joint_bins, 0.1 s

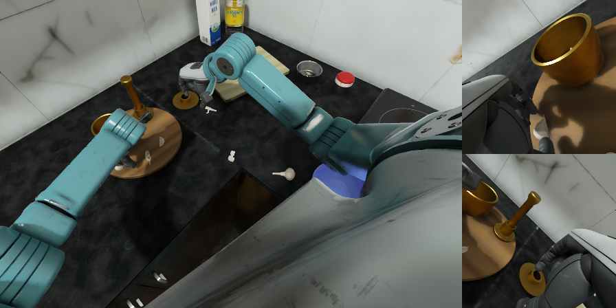R joints 28 28 -16 104 30 -72 8, 553 -246 128, 14 3 -99, 96 24 14, 30, tips 15 16 125, 15 78 126, 6 44 74. L joints 58 -10 -69 47 9 -89 100, 557 22 21, 0 0 -100, -71 -71 0, 25, tips 16 -19 106, 17 -74 108, 6 -44 75. Torso joints 360. Base. Head -37 57. Camera 107 -42 582, 43 -32 -84, -60 -80 0

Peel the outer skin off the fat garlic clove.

128 128 128 128 128 128 128 80 128 128 128 128 128 128 128 128 128 128 128 127 127 129 129 129 66 128 128 128 128 128 128 128 128 128 129 128 128 128 128 128
